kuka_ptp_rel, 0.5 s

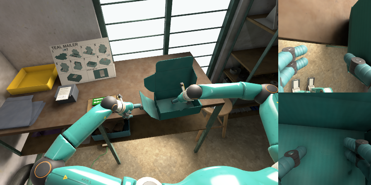R joints 123 52 -79 105 -114 81 -18, 606 -46 842, 52 2 -85, 17 -98 8, 61, tips 0 -38 145, 12 38 146, -12 41 146. L joints 103 102 -60 119 -72 56 -38, 523 242 898, 37 -43 -82, 5 -87 48, 60, tips 0 41 146, 12 -36 146, -12 -36 147. Torso joints 309. Base. Camera 31 228 1562, 69 -3 -72, -11 -99 -7

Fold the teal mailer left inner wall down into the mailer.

R: PTP_REL {A1 0.11, A2 0.00, A3 0.04, A4 -0.01, A5 0.07, A6 0.08, A7 -0.02}
R: GRIP(66.9)
R: SET_thumb({thumb_x 0.0, thumb_y 0.5, thumb_z 1.0})
R: SET_middle({middle_x 0.0, middle_y -2.2, middle_z 0.0})
L: PTP_REL {A1 17.84, A2 -22.39, A3 -1.96, A4 -6.16, A5 -12.67, A6 27.60, A7 13.40}
L: GRIP(57.0)
L: SET_thumb({thumb_x 0.0, thumb_y -3.3, thumb_z 0.1})
